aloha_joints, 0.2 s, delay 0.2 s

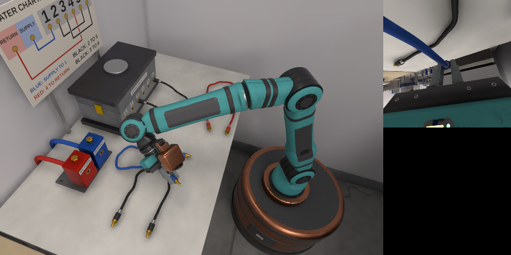R joints -4 19 88 34 107 -132, 714 167 64, -54 51 -68, -69 -72 0, 18. Camera 741 577 821, -12 -64 -76, -99 11 6
[-0.069, 0.323, 1.530, 0.602, 1.862, -2.307, 0.16]

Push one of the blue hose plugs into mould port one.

[0.055, 0.209, 1.630, 0.811, 1.603, -1.967, 0.00]
